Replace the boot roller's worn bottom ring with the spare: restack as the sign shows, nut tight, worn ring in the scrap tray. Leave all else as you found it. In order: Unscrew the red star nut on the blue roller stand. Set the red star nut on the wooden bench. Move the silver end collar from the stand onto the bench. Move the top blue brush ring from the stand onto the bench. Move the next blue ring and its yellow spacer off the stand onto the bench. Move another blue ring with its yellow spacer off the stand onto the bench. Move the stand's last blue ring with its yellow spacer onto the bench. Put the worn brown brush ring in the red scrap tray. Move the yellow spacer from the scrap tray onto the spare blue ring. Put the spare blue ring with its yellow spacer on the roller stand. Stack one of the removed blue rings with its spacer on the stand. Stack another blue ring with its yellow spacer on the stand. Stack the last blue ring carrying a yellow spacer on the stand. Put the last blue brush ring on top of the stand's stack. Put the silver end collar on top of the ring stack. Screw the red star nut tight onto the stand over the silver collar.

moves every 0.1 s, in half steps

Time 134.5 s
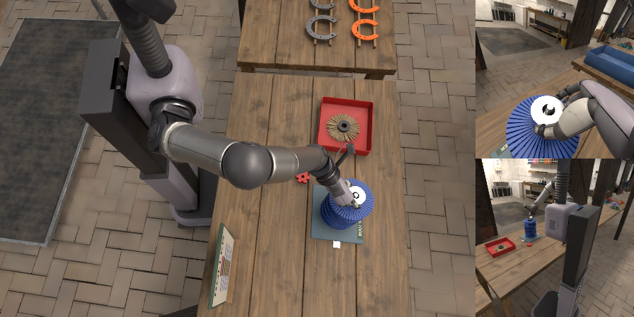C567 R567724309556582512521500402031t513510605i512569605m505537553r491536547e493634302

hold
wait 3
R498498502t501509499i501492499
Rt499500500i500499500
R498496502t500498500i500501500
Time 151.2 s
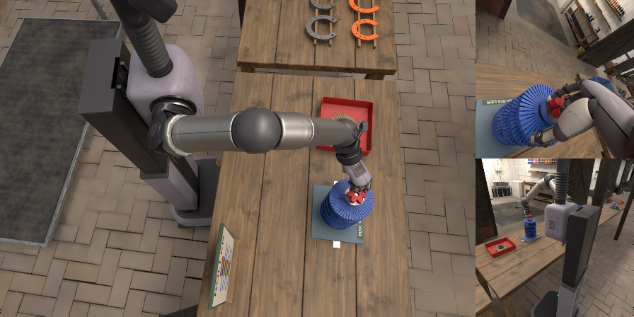C567 R567720318501600500554500416046t513498604i517576606m505537562r491534556e497629317

R450500466500488500500i497508498
R442500487500488500500i495503499
R442498507500488500500
R453498526500488500500i496494501
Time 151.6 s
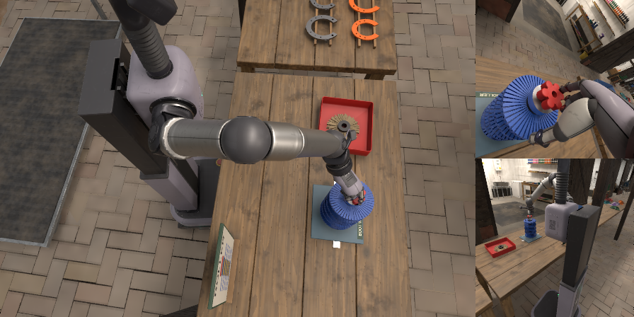C567 R560720313501600500560500420053t513498604i514589603m505537562r491534556e492625312

R467498540500488500500i496491502
R484498548500488500500i498489503
R502498552500486500500i502487503
R522496552500482500500i503485504
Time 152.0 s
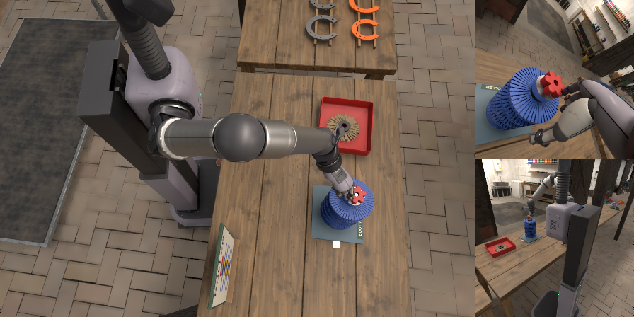C567 R555720316500600500563499423052t513498605i508588603m505537562r491534556e491624313

R542498545500480500500i504485503
R548504516500482502500i503495501
R543504489500484500500i503500501
R530502468502486500500i502504500
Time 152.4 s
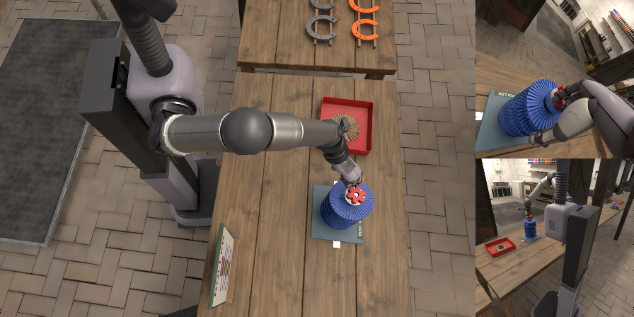C567 R562720322500600500571500430044t513498604i513571606m505537562r491534556e493626314

R517502458500486500500i501506500
R502502451500486500500i500508499
R486502447500488500500i499510499
R466502452500488500500i498510498
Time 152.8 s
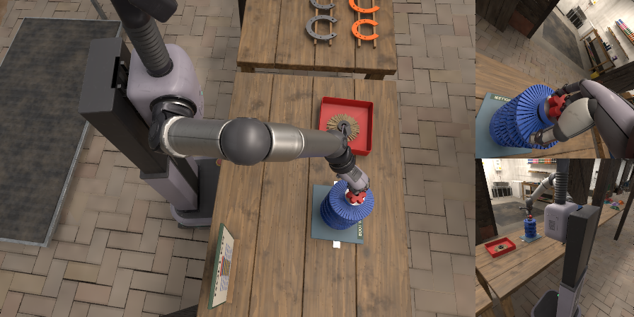C567 R565720316501600500577500436047t513498604i517579606m505537562r491534556e492627310

R451500464500490500500i497506498
R444498485500488502500i496501499
R444498507500488502500i495496501
R455498526500488500500i496492502
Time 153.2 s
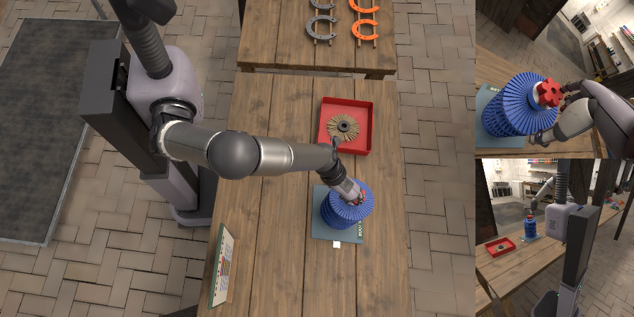C567 R558721310500600500581500442053t513498604i513591603m505537562r491534556e487625305

R467498540500488500500i497489503
R484498548500486500500i501487503
R500498554500484500500i503484504
R521498556500480500500i504483504
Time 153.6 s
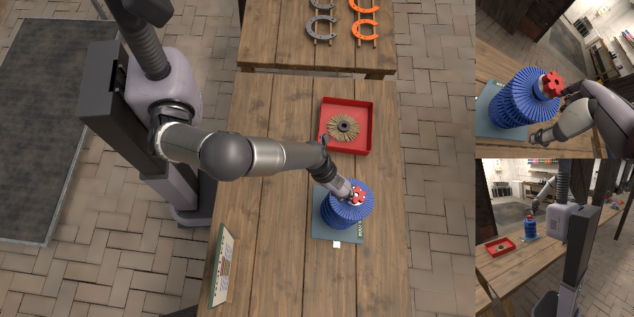C567 R553720314501600500584500446048t512498605i509581605m505537562r491534556e485623305

R539502542500480500500i504492502
R546502511500484500500
R541502485500486500500i502503500
R532500468500486500500i501506500
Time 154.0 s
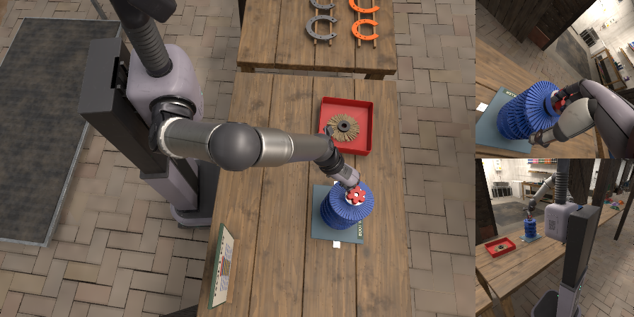C567 R560720319501600500589500454043t513498604i514570607m505537562r491534556e488625307

R521502455500486500500i500509499
R508502451500488500500i499510498
R494502446500490500500i497512498
R497500456500494500500i495507498
